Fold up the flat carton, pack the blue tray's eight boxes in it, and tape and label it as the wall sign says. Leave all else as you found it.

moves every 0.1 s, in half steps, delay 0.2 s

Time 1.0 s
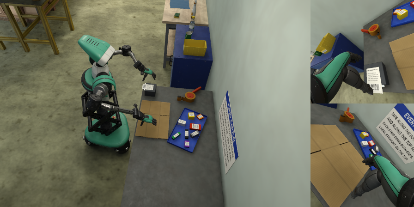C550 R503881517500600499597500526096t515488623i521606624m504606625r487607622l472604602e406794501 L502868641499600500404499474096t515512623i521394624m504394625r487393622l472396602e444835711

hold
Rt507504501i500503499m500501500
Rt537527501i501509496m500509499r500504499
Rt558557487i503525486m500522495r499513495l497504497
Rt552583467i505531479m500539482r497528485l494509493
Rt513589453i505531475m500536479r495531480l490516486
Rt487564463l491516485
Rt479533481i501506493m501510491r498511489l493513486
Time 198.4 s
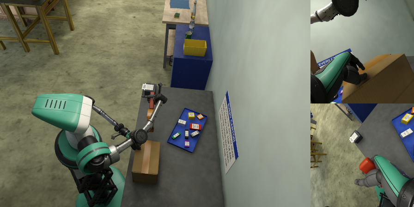C550 R497814533412536532548570553000t519522628i519535575m505533574r492528572l476527571e489792429 L486861446549569447435570530002t515466624i516441625m506456574r490460566l479461560e381829529

Lt498506501
hold
Lt498505502
R498498499 L499502497t498509502i499496500
L496490498t499515501i499491500
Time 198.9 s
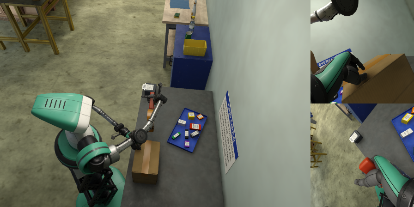C550 R497815533412536532548570553000t519522628i519535575m505533574r492528572l476527571e488792429 L486861446549569447435570530002t515466624i516441625m506456574r490460566l479461560e381829529

L490476498t499516501
L474456500t499515500
L455442503t500507500i500498500
L448446506t501496499
L453460504t502492499
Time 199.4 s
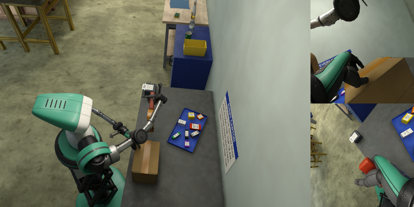C550 R497814533412536532548570553000t519522628i519535575m505533574r492528572l476527571e488792429 L479852447549569447435569531023t514482625i515433625m506456574r490460566l479461560e372834525

L471478501
R501498498 L489492500t501496500
Lt500498500
hold
hold
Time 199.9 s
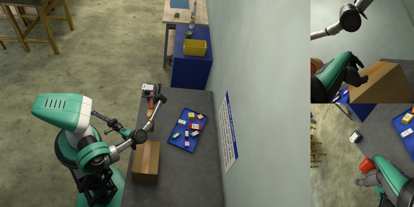C550 R497814533412536532548570553000t519522628i519535575m505533574r492528572l476527571e488792429 L474848447549569447435569531015t515474624i515433625m506456574r490460566l479461560e365833525

L498498499t500505501i499491500m500499503
Lt499525501i500471498m499492519r499499510l500500502
Lt498544495i502452490m497459539r497480539l499497525
Lt499552485i505452485m496430534r494440547l495466545
Lt499539483i506464483m497425515r496412526l490425530
Lt500522486m502453498r500428502l490418500
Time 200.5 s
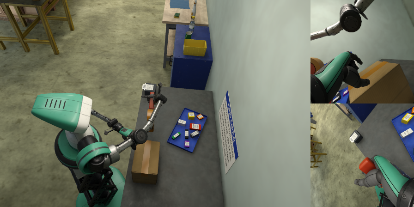C550 R497814533412536532548570553000t519522628i519535575m505533574r492528572l476527571e488792429 L474848447549569447435569531093t514514622i517389618m501423613r488444604l478458585e365833525

Lt502508492m502477493
Lt502504496m502491496r502488493l499480483
Lt501498501i500502501m501499501r500501502l503502502
R504496491499502502500 L499494502503502499500t500496504i500505504m500504504r500504504
R510492482504504506500 L502488505508506497500
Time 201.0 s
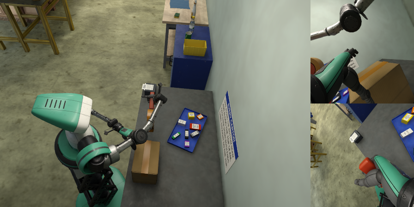C550 R497814533412536532548570553000t519522628i519535575m505533574r492528572l476527571e488792429 L474848447549569447435570531096t515536607i521371607m504371609r487371606l469377586e365833525

R521486465510508513500 L507476509515512491500t500495504i500503503m500504504r500505504
R528480449516512518500 L509466515522516488500t500496503i500503503m500503503
R537478437521516522500 L512458518526520485500i500503503m500503502
R538476436525516523500 L511456520528522484500t500498501i500504503
R538474436525516523500 L510454522529522482500t500496502i500502501m500503501
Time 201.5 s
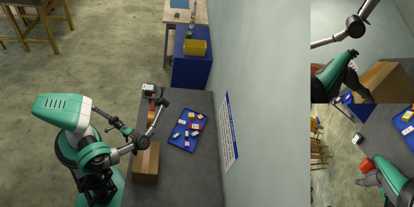C550 R503810525412520543544568559000t519522628i519535575m505533574r492528572l476527571e495803415 L476842450549573452445569547096t515529613i521377613m504378615r487378612l471382592e372823535

R535474437525516523500 L509456521528522484500t500501500i500501501m500500501
R534474439524516525500 L509456521528522484500t500498501i500501501m500501500
R534474439526516526500e491546438 L509454519528522484500t500490505i500506503m500503501
R536476439526516526500e487544443 L511454520528522484500t500500499i500500501m500500499
R536476439525516523500e483542447 L511456520528522484500t500502499i500499500m500498500
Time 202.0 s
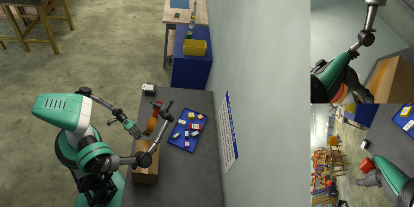C550 R512804511417493556540562568000t519522628i519535575m505533574r492528572l476527571e495817396 L479832456551576460464561570096t515527615i521379615m504380616r487378612l471382592e379813540

R535476441525514523500e476540453 L510458522528522484500
R534474440526514526500e477536458 L510456522528522484500
R532476444524514525500e474534463 L509456521528522484500
R531478448523514523500e475532468 L509456521528522484500
R524482458518512518500e479524478 L510456522528522484500
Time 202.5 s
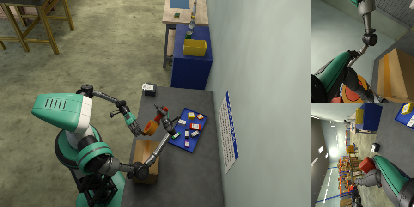C550 R523796494432459561538551577000t519524627i519535575m505533574r492528572l476527570e490827385 L482820462556577470490542590096t515527614i521380615m504378616r487378612l471382592e385807541

R516488472512508514500e485516485 L510458522528522484500
R507492488e492508492 L509458521528522484500
Re499502497 L508458523528520484500
R499496502499500502500e501500498 L509458521527520483500
Re502496496 L509460519526520485500
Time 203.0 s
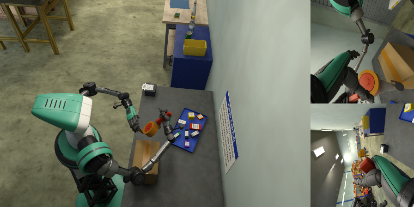C550 R527794488440447560539547580000t519523627i519535575m505533574r492528572l476526570e486831382 L485810468562575478513518597096t515527614i521380615m504378616r487378612l471382592e392800542

R498498499498500504500 L505470513520516489500
R498498499498500504500 L503480508514510493500
L502492505
hold
L498498499500500500500
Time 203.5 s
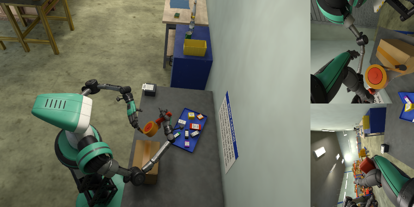C550 R527793488441446560538546580000t519523627i519535575m505533574r492528572l476526570e486831382 L487803472566572481526501597096t515527614i521380615m504378616r487378612l471382592e396796542

L498498499
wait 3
R497496501
hold
R498496499498500504500
hold
hold
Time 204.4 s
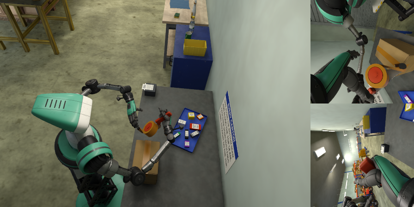C550 R527793488441445559538546580000t519523627i519535575m505533574r492528572l476526570e486832382 L487803472566572481526501597096t515527614i521380615m504378616r487378612l471382592e396796542

L505508498
L512520496501500498500
L522536494503500499500
L530548495503500497500
L535554493503500497500
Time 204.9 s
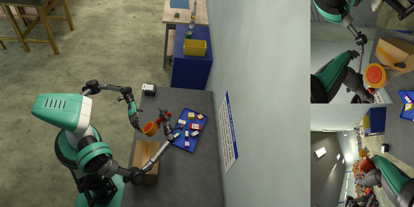C550 R527793488441445559538546580000t519523627i519535575m505533574r492528572l476526570e486832382 L489807471567572482526501597096t515527614i521380615m504378616r487378612l471382592e398797541

L535556493
L534550492503498499500
L531544493
L530536491
L527532492
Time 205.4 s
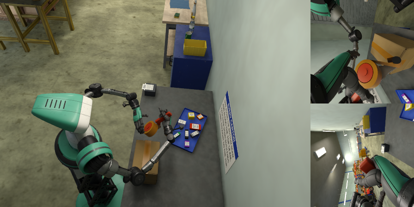C550 R527793488441445559538546580000t519523627i519535575m505533574r492528572l476526570e486832382 L498820470568572484525498597096t515527614i521380615m504378616r487378612l471382592e403803537

L522524494
L517516496
hold
L501502498
hold
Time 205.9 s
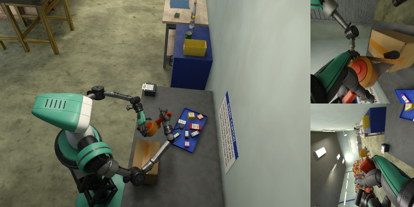C550 R527793488441445559538546580000t519523627i519535575m505533574r492528572l476526570e486832382 L503826469568572484525498597096t515527614i521380615m504378616r487378612l471382592e407805534

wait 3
Lt500496503i500506504m500506504r500505504l500505504
L499498502t500495503
Li500506504m500506504r500505504l500505504
Li500506503m500506503r500506504l500504504
L498498499501500498500i500501500m500505503r500506504l500506505
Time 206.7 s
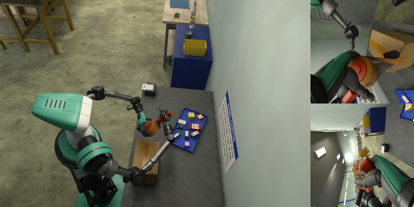C550 R527793488441445559538546580000t519523627i519535575m505533574r492528572l476526570e486832382 L503826469568572484525498597096t515522617i521385619m504385620r487383616l472388596e406805534

L497496501t500499501m500505503r500507503
Lt500497502m500505503r500507503l500504503
Lt500496502i500499500m500501500r500506502l501506504
Lt500496502i500499499m500500499
L501498503t500495503r500499500
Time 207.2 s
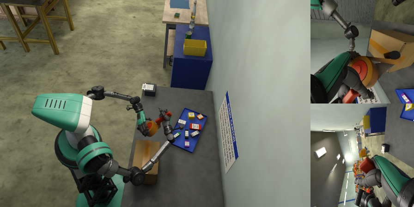C550 R527793488441445559538546580000t519523627i519535575m505533574r492528572l476526570e486832382 L503825469568571484525498597096t515518620i521385619m504388623r487392621l472396602e406805534

Lt500496503l500503502
Lt500495502i500498499l500503502
Lt500494502i500498499l500499500
Lt500495502i500498499
L497498501500500500500t500497501
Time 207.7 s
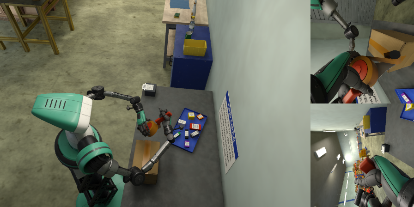C550 R527793488441445559538546580000t519523627i519535575m505533574r492528572l476526570e486832382 L503825469569571484525497597096t515512623i521384617m504387622r488390620l472398604e406805534

Lt500502499l500498499
L498498499t500485503i500507503m500506501r500501500l500495497
L500498500t501467503i500515505m500511502
Lt502453500i499522506m500515502r500502500
Lt501469501i499513504m500512502r500504501
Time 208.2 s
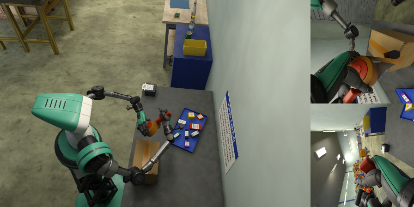C550 R527793488441445559538546580000t519523627i519535575m505533574r492528572l476526570e486832382 L503825469568571484525497597096t516502625i521388619m504387622r487389620l472393601e406805534

Lt500493501i500503501m500504501r500502501l500501501
Lt499505499i500498499m500500499r501500500
Lt499505499i500497499m500499499r500499499l500500499
Lt499505498i500496498m500498498r500498499l500498499
Lt500504498i500496498m500498498r500497498l500497498
Lt500507496i500493495m500495496r500493496l500493495
Lt504515493i500492495m500493496r500492494l500492494
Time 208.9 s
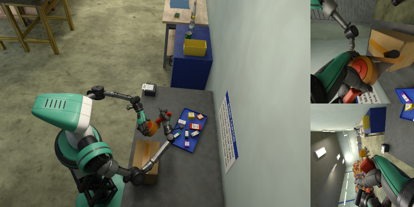C550 R527793488441445560538546580000t519523627i519535575m505533574r492528572l476526570e486832382 L503825469569571484525497597096t515508624i521384617m504385620r487388619l472392600e406805534

Lt500515493i500495496m500495497r500492494l500493494
Lt501512494i500499499l499495495
Lt497506497i500502502r500498499
Lt499503498i500502503
Li500502502
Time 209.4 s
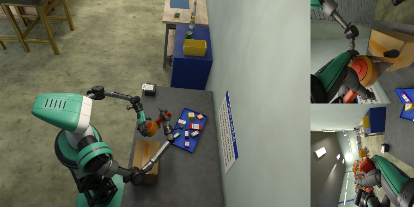C550 R527793488441445559538546580000t519523627i519535575m505533574r492528572l476526570e486832382 L503825469569571484525497597096t517526615i521378613m504378616r487378612l472385594e406805534

hold
hold
L501502498
L503504497
L505506498
L505506498
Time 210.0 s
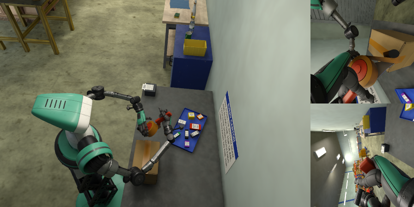C550 R527793488441445559538546580000t519523627i519535575m505533574r492528572l476526570e486832382 L504826469568571484525497597096t515527614i521380615m504378616r487378612l472385594e407805534

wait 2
L500498500
hold
Lt500497502i500502502m500503502r500504502l500503502
Lt500495503i500504503m500506503r500506504l500505504
Li500505503m500505503l499505504
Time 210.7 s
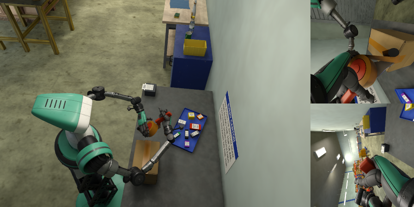C550 R527793488441445559538546580000t519523627i519535575m505533574r492528572l476526570e486832382 L505827469568571484525497597096t515526615i521380615m504380617r487380613l473388596e407805533

Lt500497502i500501500m500505503r500505503l499506505
Lt500498501m500504503r500505503l499507505
Lt500498501m500504503r500505503
Lt500497502i500499500m500504503r500504503l500501500
Lt500497502i500498499m499505503r500504503l500498499
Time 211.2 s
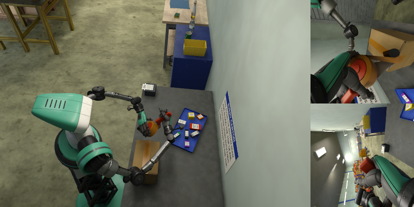C550 R527793488441445559538546580000t519523627i519535575m505533574r492528572l476526570e486832382 L505826469569571484525497597096t515520618i521382616m505387621r487388619l472397603e407805533

L500500500500500500500t500497502m499501500r500505502
Lt500495503r500506502
Lm500500499r500501500
Lt500495503
Lt500494502
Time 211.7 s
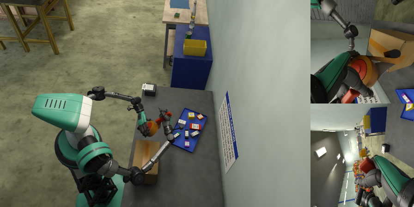C550 R527793488441445559538545581000t519523627i519535575m505533574r492528572l476526570e486832382 L505826469568571484526497597096t515516621i521380615m504387622r487392621l472395602e407805533

Lt500498500i500501500r500498499l500497498
Lt500482504i500508503m500506501r501500500
Lt500465504i499516506m500512502r501503501
Lt501454501i499521507m500516502r501507502
Lm500518502r501509502
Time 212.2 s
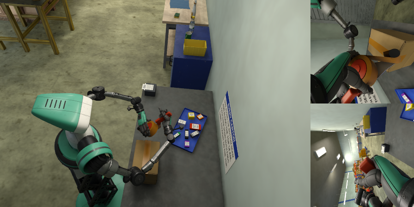C550 R527793488441445559538546580000t519523627i519535575m505533574r492528572l476526570e486832382 L505826469568571484525497597096t516504624i521387618m504387621r487389619l472392600e407805533

Lt500462500m500518503
Lr501509503
Lt499463500r501510503
hold
Li500515505r501509502
hold
hold
Lt498463500r502510503
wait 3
Lt497463500m501519503r502511503
hold
hold
Rt513485500i500499506m500502510r499504512l502505510
Rt516475497i501501508m500504512 Lt496463499
Rt517474496i502505511m500504512r498504512l502506510
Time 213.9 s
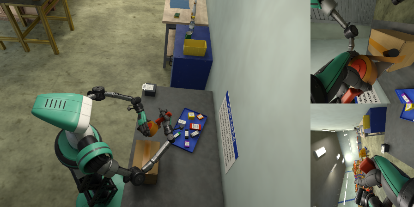C550 R527793488441445559538546580004t523515628i519534578m505533579r491529577l477527574e486832382 L505827469568571484525498597096t516503625i521387618m504387622r487390620l472392600e407805533

Rt519476490i502506511m500506512r498506512l502507510
Rt501485495i501507511m500507512r499507512l502508510
R497500501501500498500t487483495i500508510m500508512r499508512l501509509
Rt479484496i500509510m500509511r500510511l501510509
Rt483485495i500510510m500510511r500511510l501511508
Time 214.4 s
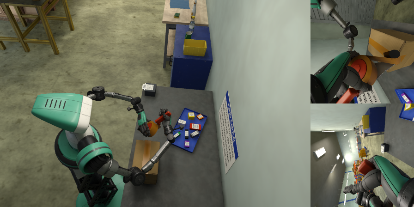C550 R527793488441445559538546580045t531483620i521544595m505543598r489539596l478539590e486831382 L505827469569571484525497597096t515504624i522388618m504388622r487390620l472392600e407806533

R500500500t490490495i500511509m500511510r500512510l500511507
Rt495494497i500512508m500512509r500513509l500512507
Ri500512507m499513508r499514508l499513506 Lt497463500i499514504r501512503
Rt499498499i500509506m499514508r500514507l499513505
Ri500506505m499515507r499515506l499514504
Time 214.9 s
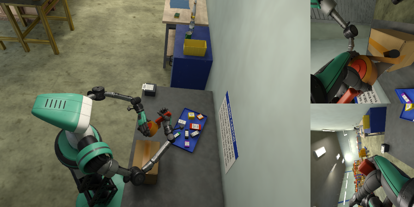C550 R527793488441445559538546580073t518471616i521560608m505559612r489556610l479555601e486831382 L505827469569571484525497597096t515504624i522388618m504388622r487390620l472392600e407806533

R500498500i500504504m500516506r500516505l499512503
R504496502t500498499i500503504m500516504r499516504l499509502
R514492502i500504504m500517503r499517502l499507502
R525488502i500504504m500515502r499514502l499505502
R540480504i500504503m500511502r500511501l500504502
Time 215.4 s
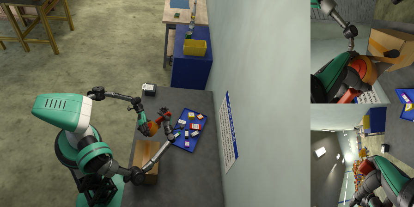C550 R529792488441445559538546580090t518472616i521568616m504586622r488583618l476573606e487831383 L505827469569571484525497597096t515504624i521388618m504388622r487391620l472392600e407806533

R552472506i500504503m500508502r500507502l500505501
R562464508i500504503m500506502r500506502l500505501 Lt496464500i500513504m500519502r502512503
R569462507i500504503m500506502r500505501l499506501
R574468500i500505503r500506501l499505501
R574478488i500505502r500506501l499505500
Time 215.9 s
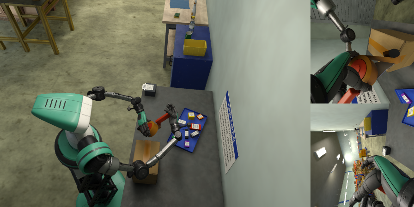C550 R542786490441445559538546580096t518472616i521574620m504598625r488595621l476581608e494821392 L505827469568571484525497597096t515504624i522388618m504388622r487391620l472392600e407805533

R566496467i500505502l499506500
R554512449i500505502l499506499
R542528431i500505502l499505499
R529534419i500505502l499505499
R514540410i500505501e498522443 Li499512504r501513504
